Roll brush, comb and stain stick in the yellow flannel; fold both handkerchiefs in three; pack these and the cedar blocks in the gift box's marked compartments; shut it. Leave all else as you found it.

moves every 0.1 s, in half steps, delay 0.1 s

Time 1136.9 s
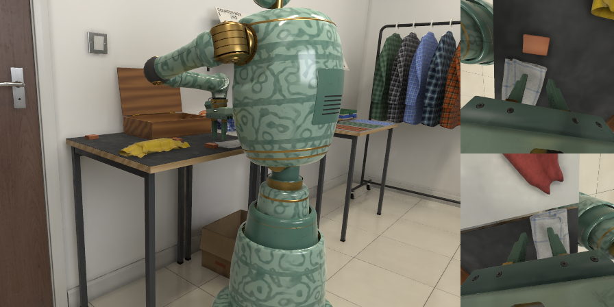C512 R522563650501600499575499433039e576484691 L489563615503600497426504567040e435496568

R502526499 L501526497
R500516500
L502504499
hold
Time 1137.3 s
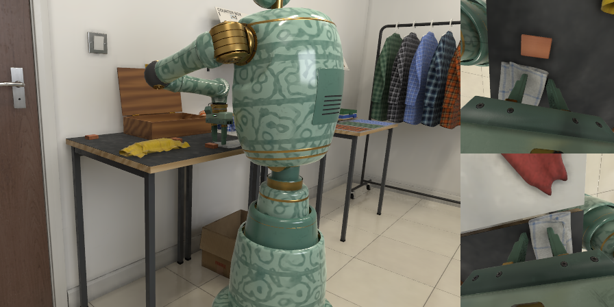C512 R522568650501600499575499433039e576487691 L489567614503600497426504567040e436500567

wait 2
R502500499 L500500500
R502502499 L500502500
R500504500499500498500 L500504500
R500504500 L500504500
L501504497
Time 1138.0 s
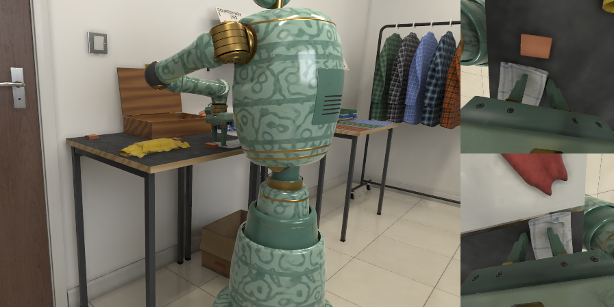C512 R522568650501600498575498433039e576487691 L490568615503600497426504567040e436500567

R502502499 L501504497
hold
R500502500 L500504500
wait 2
R500502500501500502497 L500504500500500500497
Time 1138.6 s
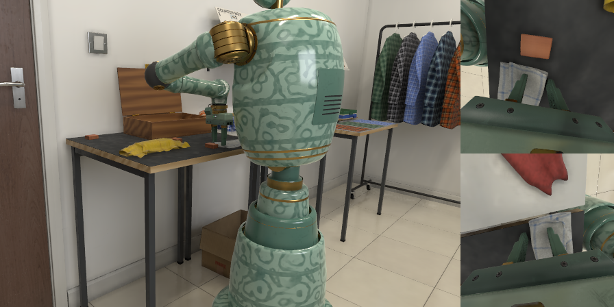C512 R522568650502600498575498433039e576487691 L490568615503600497426504567040e436500567

hold
R500502500500500500497 L500502500500500500497
hold
R500502500500500500497 L500502500503500501497
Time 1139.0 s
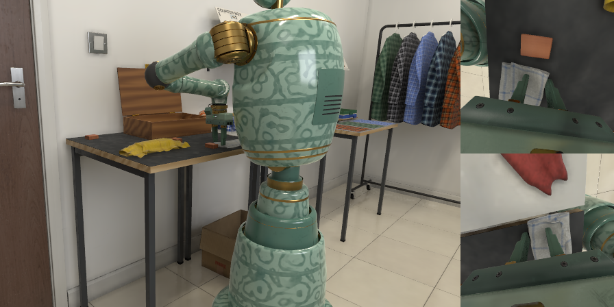C512 R522568649501600498575498434033e576487691 L490568614503600497426504567034e437500567

hold
R500502500501500502497 L499504498500500500497
hold
R500504500500500500497 L500502500500500500497
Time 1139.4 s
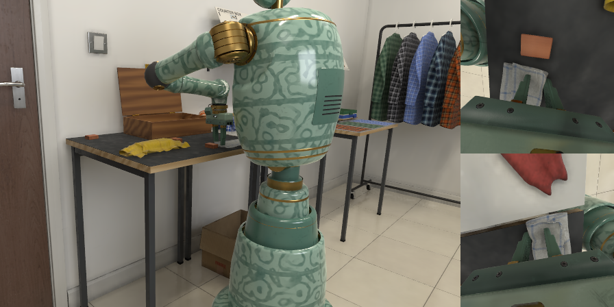C512 R522568649501600498575498434028e576487691 L490568614503600498426504567028e436500567

hold
R498502501500500500497 L500504500500500500497
hold
R500502500501500502497 L500502500501500502497
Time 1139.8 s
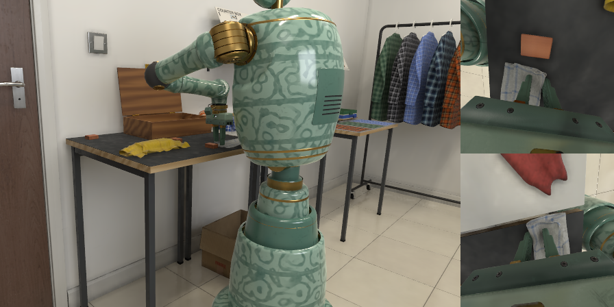C512 R522568649502600498575498434022e576487691 L490568614503600497426504567023e436500567

hold
R500502500500500500497 L499502498500500500497
hold
R500502500500500500497 L498504501500500500497
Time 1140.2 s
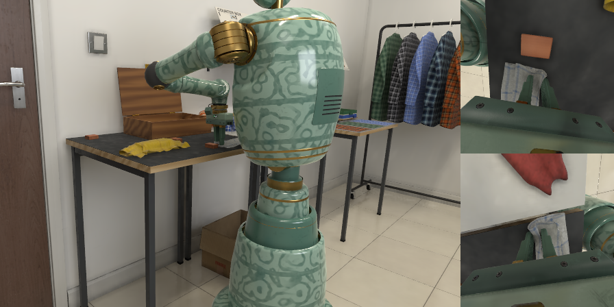C512 R522568649501600499575498434017e576487691 L490568614503600497426504567018e436500567

hold
R503502501500500500497 L500502500500500500497
hold
R500504500500502500497 L499504498501500502497
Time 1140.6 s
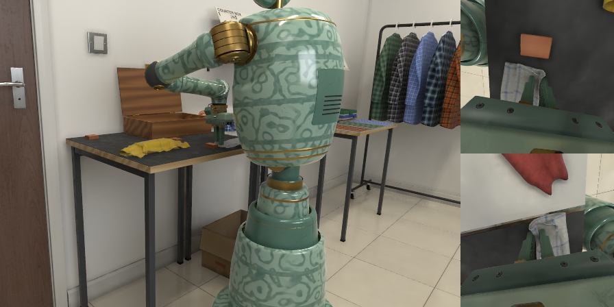C512 R522568650501600499575498434012e576487691 L490568615503600497426504567013e436500567

hold
R502502499 L499502498500500500497
hold
L499504498
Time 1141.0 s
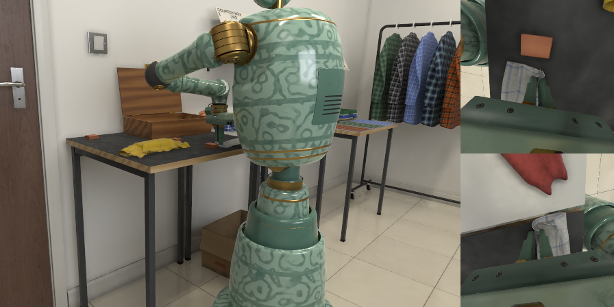C512 R522568649501600499574498433010e576487691 L490567615503600497426504567006e436500567

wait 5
R501504502
hold
hold
R500502500
L499502498
hold
hold
hold
R503504501500500500497 L499504498500498500497
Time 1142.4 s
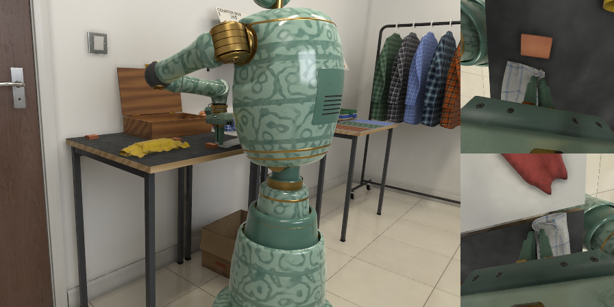C512 R522568649501600498574498433010e576487691 L490567615503600498426504567005e436500567

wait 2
R501502502
hold
L497502499500500500505
R502502499
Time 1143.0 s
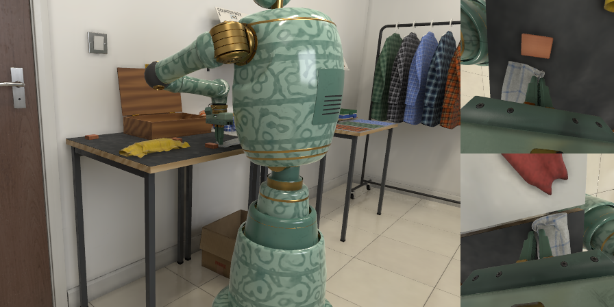C512 R522568650501600498574498433008e576487691 L490567615503600498425504566002e436500567

L499504498
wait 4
L499502498
R503496501 L499498498499500503500
R503488501 L501490497
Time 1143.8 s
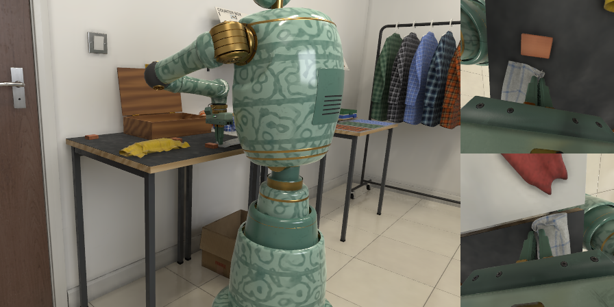C512 R522568649501600498574498433008e576487691 L490567615504600498425504567003e436500567

R502478499501498502497 L503480498
R502470496 L503472498498502501500
R504466495502500499500 L504466495499502503500
R504464495502500499497 L505462492
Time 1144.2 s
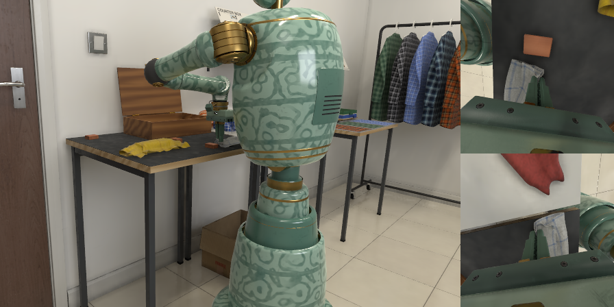C512 R522564649500600499575499434002e577485691 L490564614502600497426503567002e436497568

R506462491 L505462490501500502500
R505460490501500502500 L504460491502500503500
R501460490501500502505 L502458492502500503500
R496460493503500501500 L497460492501500502500
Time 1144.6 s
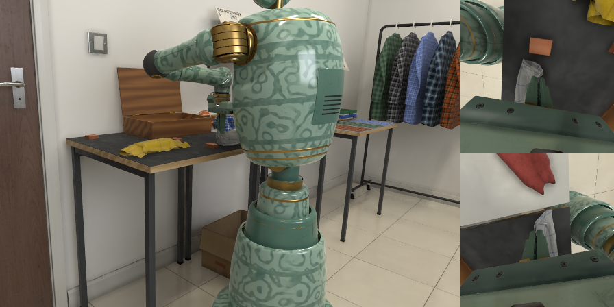C512 R523555648500600500575500434002e578482692 L491555613500600499426501567002e435490569

R489462497 L489460497501500502500
R481460503e488474503 L481460503
R474462507501500502500e485470502 L475462506
R469462510e481476500 L470462509501500502500
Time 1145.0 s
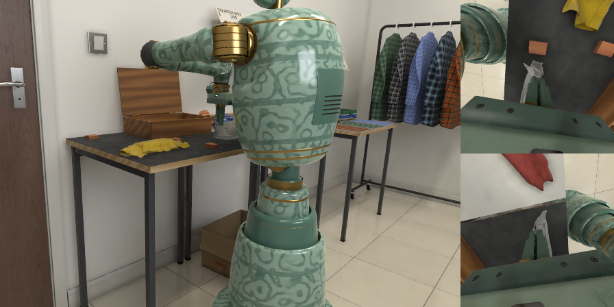C512 R521546647500600501575501434002e576477692 L489546612499600500426499567002e433482569

R466466510 L466464510
R464470511 L464468511
R461472513501500502500 L463472512501500502500
R459474514 L460476511
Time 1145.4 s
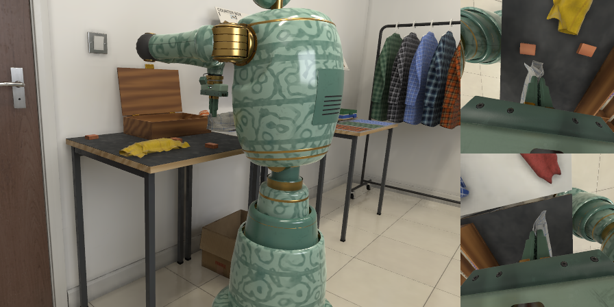C512 R513539649499600501575502434002e571472692 L481538614498600500426498567002e430477565

R457476515501500502500 L456476513501500502500
R453478515504500502500 L453478515e491498482
R450480518 L450480518502500503500
R446482520 L445482518
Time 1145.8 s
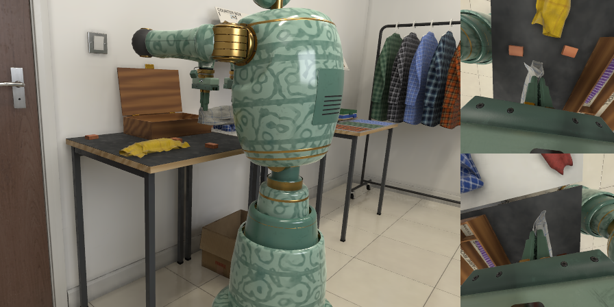C512 R503533653498600502575503434002e565469691 L472533617497600501426497567002e427474561

R443482522501500502500 L443482522
R440484521502500503500 L441484523503500501500
R446488520 L446488520
R454490517 L453492515502500503500
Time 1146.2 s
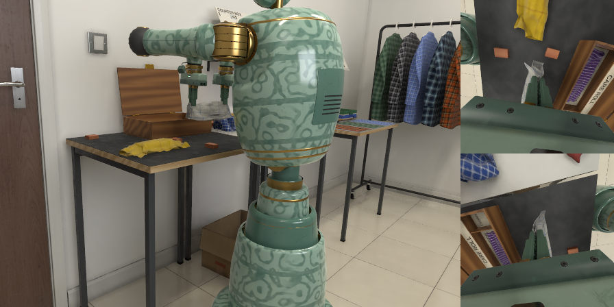C512 R491530657497600503575504434002e556467689 L459529622496600502426496567002e426474558

R464494513501500502500 L464494513
R475496509 L473496510
R489498505 L486498504
R497498499
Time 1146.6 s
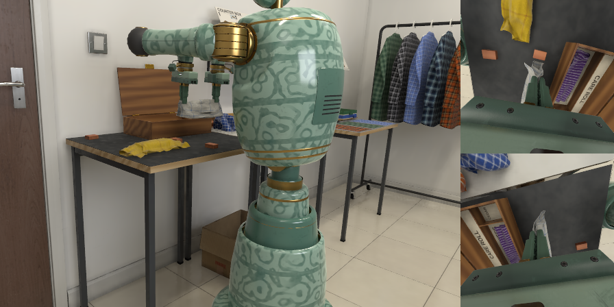C512 R482528660496600503575505434002e551466687 L450528625495600503426495567002e425474557

L502498499
hold
hold
hold
R493500504 L495498503
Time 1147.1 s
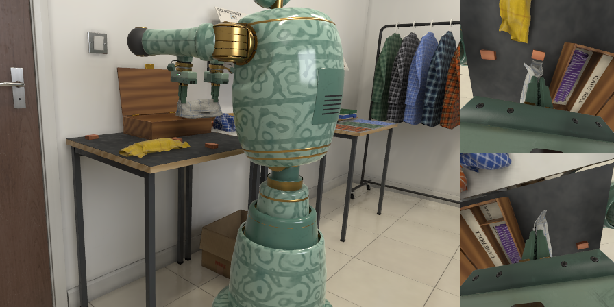C512 R482528660496600504575505434002e550466687 L450528625495600503426494567002e425474557

R485500510 L485498507
R475500513 L477500512
R469498515 L469500515
R467498516 L466500517
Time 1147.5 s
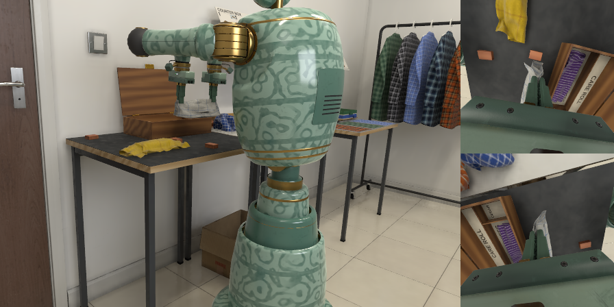C512 R478528662496600503575505434002e548466686 L447528627495600503426495567002e425474557

R466500517501500502500 L466500517
R466500517 L467500516
R467498519 L467500516
R467498519 L466500517
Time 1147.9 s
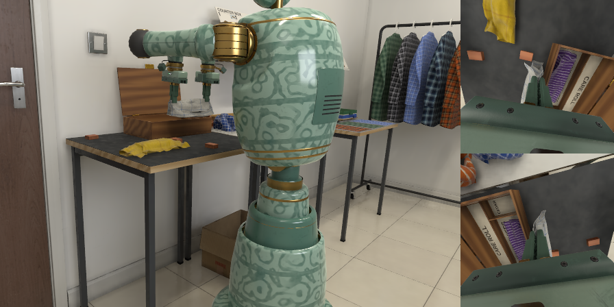C512 R471528666496600503575505434002e542467684 L439528631496600503426495567002e426475558

R466500517 L467500516
R466502517 L467502516
R468504517 L467504516
R468508517 L470508516500500500500
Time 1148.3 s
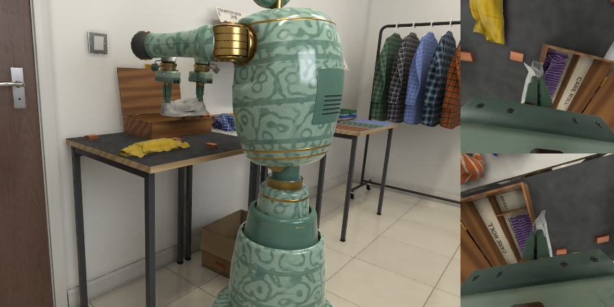C512 R463529670496600503575505434002e536467681 L432528634496600503426495567002e427476561

R470512516500500500500 L472514515
R472518515 L472518515500500500500
R474520514500500500500 L475522513
R479526511 L480526510500500500500
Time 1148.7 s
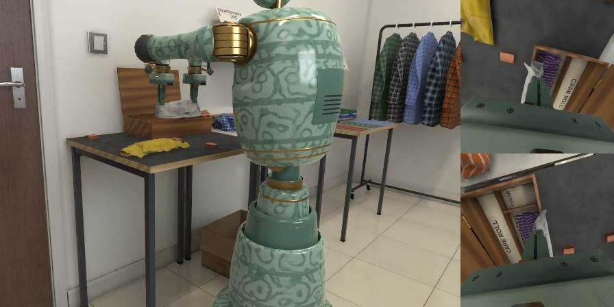C512 R456532674497600503575505434002e530469677 L425531638496600502426496567002e430479564

R484530508500500500500 L488532507
R492534505 L495534503
R497536499 L498536501
R500536500 L500536500
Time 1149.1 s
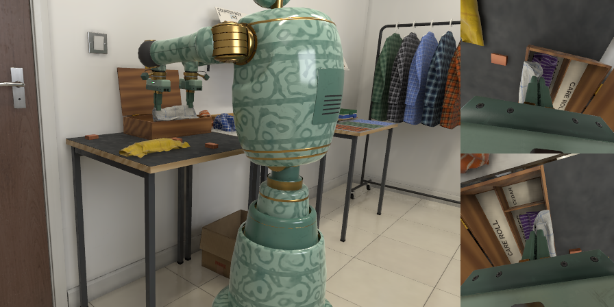C512 R452539676497600503575504434002e526474673 L422538640497600502426496567002e431483567

R500538500 L500536500
R497536502 L495536503
R493536507501500502500 L493534507501500502500
R489532512502500503500 L489532509502500503500
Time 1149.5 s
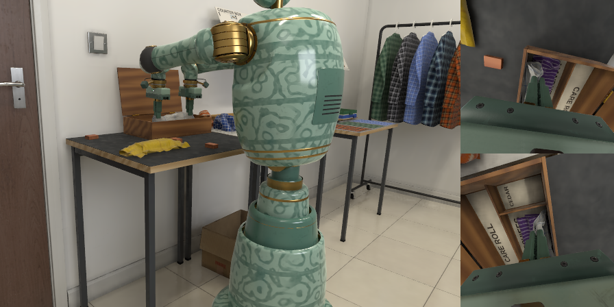C512 R452547676497600503575504434002e525479672 L421547640497600502426496567002e433488568

R487530513502500503500 L487530513502500503500
R482528516504500502500 L484528515502500503500
R480528517504500502500 L480524517505500504500
R481522514502500503500 L482520516
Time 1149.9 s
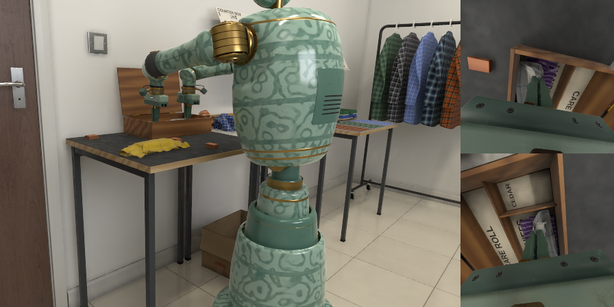C512 R449554679496600504575506434002e522484669 L418554643495600503426494567002e437491571

R482516513502500503500 L485516514502500503500
R489512512 L488512510
R493508507502500503500 L493508507
R495504503 L498504504501500502500
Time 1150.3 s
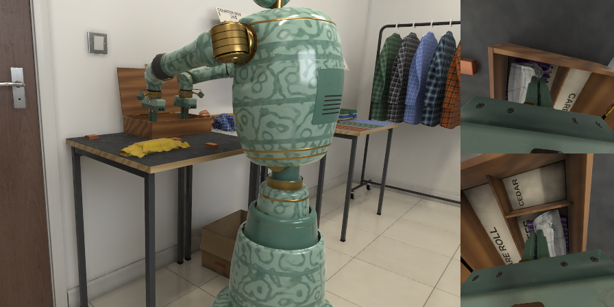C512 R445559683494600505575508434002e517487663 L414558646493600505426492567002e441493576

hold
hold
L499498498
hold
R500504500 L498504501
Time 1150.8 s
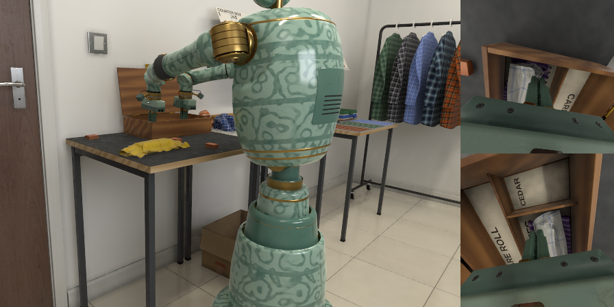C512 R444559683493600506574509434002e517488663 L414559647493600505426491567002e442493577

R497512502 L497512502
R495516503 L498516504
R497516502 L497514502
R499508503502500499500 L500508500
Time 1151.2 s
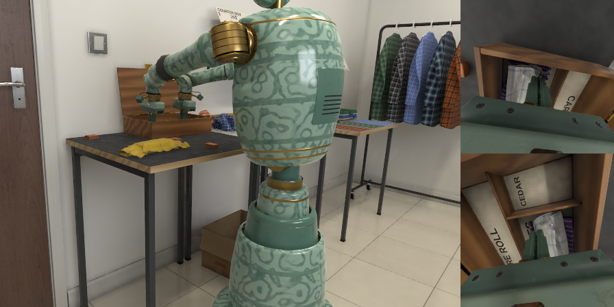C512 R444562683493600506575509434002e515490660 L413561647493600505426491567002e444494579

hold
L500500500
hold
hold
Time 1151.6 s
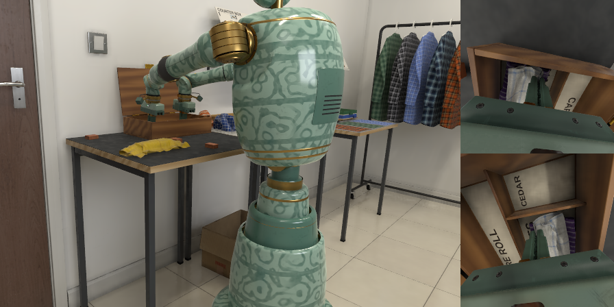C512 R443563684493600506575509434002e514491658 L413563648493600505426491567002e445494580

hold
R502500499500500500532 L500498500500500500533
R500498500 L500496500
R500496500 L502494499
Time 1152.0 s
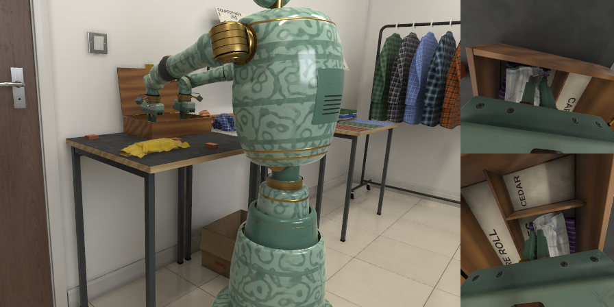C512 R444563684493600506575509434017e514491658 L413562648493600505426491567026e446494580

R501492497 L502492499
R502484499 L500486500
R503476501 L500478500
R502468499 L502468499
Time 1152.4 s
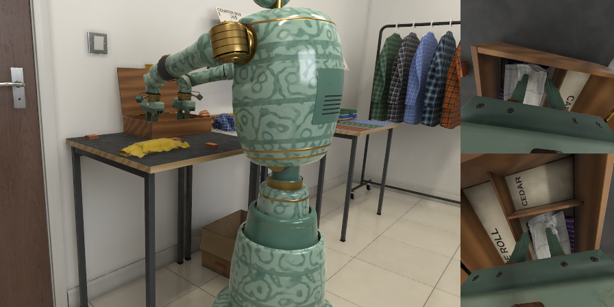C512 R444560684493600506575509434034e515489659 L413560648493600505426491567035e445493579

R502462499 L502460499
R503452498 L502452496
R508448495 L507448493
R518444491 L514444489
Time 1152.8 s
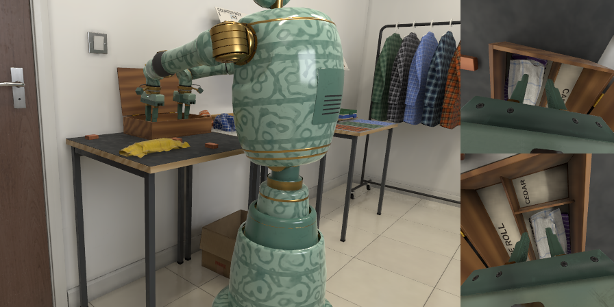C512 R444551684493600507575509434034e517484663 L413551647492600505426491567035e441490577

R525446487 L520446483
R531454485 L524452478
R534462483 L526462477e471480469
R533474484 L526476477
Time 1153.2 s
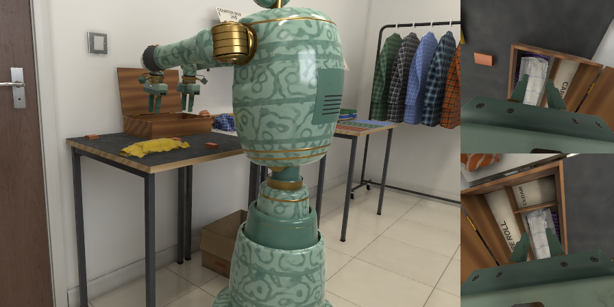C512 R449541681493600507575510434034e524476672 L417540644492600506426490567035e434486570

R528486487 L522486482
R516494492 L512494490
L504498495
hold
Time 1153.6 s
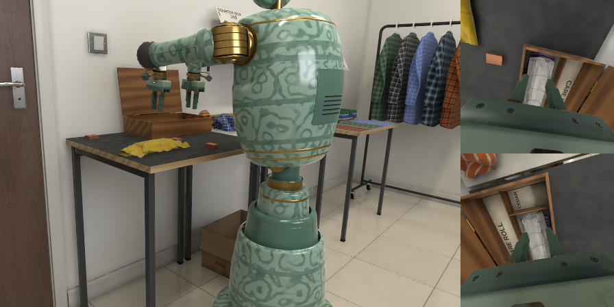C512 R454538679493600507575510434034e530474677 L421537641492600505426491567035e431484565

hold
R501496483499500498540 L499498484501500497540
R502494466499500498540 L499496465501500497540
R502492447499500498540 L496494446499500498540
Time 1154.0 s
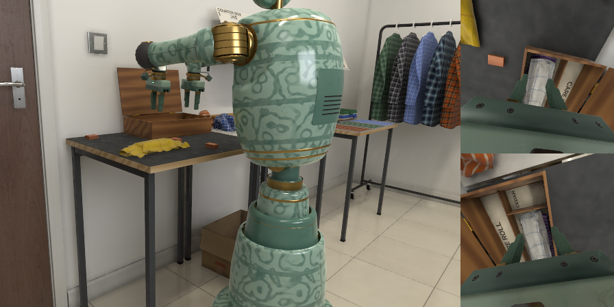C512 R454538677494600506575508434070e530473676 L421537638493600505426491567053e430484564

R503492434499502498526 L495494432499500498532
R505492429499502498500 L494494426498498497500
R504490427496500498500 L494494423
R502492428 L495494425498500497500
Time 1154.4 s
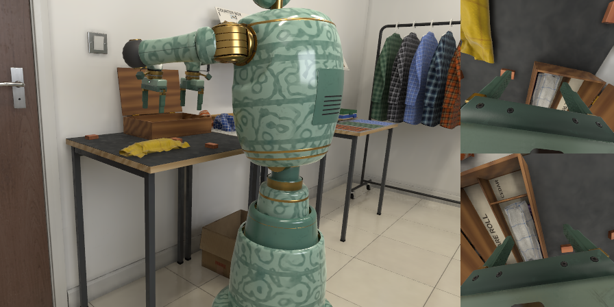C512 R455536662495600505574507433100e528472675 L420536623495600505426493566100e423484550

R502496428498500497500 L494494426498500497500
R500498429 L494498426498500497500
R497500428 L495502425498500497500
R497504428497500499500 L496504427498500497500
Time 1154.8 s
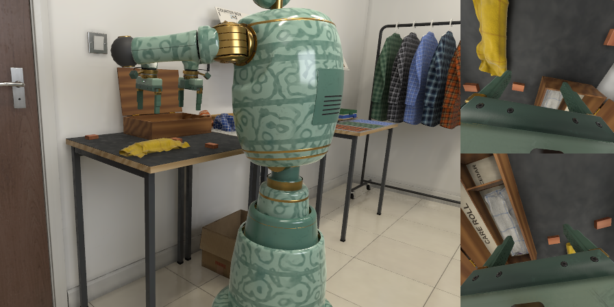C512 R455535646496600504574505433100e524472672 L418536607496600504426494567100e419483535

R497508428496500498500 L496506427
R497510428 L495508425496500498500
R496510429499500498500 L494510426
R496508429499500498500 L495510425498500497500
